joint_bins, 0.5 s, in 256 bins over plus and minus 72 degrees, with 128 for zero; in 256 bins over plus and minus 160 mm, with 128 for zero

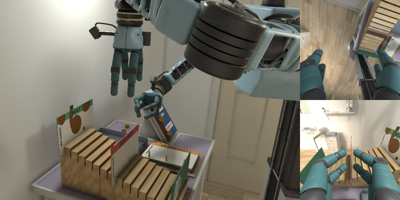R joints 33 67 -75 101 -7 39 142, 413 -128 252, 25 95 -20, 97 -25 0, 13, tips 19 -15 131, 19 15 131, -19 15 131, -19 -14 131. L joints 98 58 -80 115 -79 103 -31, 415 218 461, 0 0 -100, 0 -100 0, 112, tips 19 66 131, 19 -66 131, -19 -66 131, -19 66 131. Torso joints 870. Base. Camera 301 895 663, 8 -94 -33, -99 -11 6

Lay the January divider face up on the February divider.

127 115 123 112 130 130 119 30 128 128 128 128 128 128 128 128 128 128 128 128 128 128 128 128 128 128 128 255 128 128 128 128 128 128 128 128 128 128 128 128 129 128 128 128
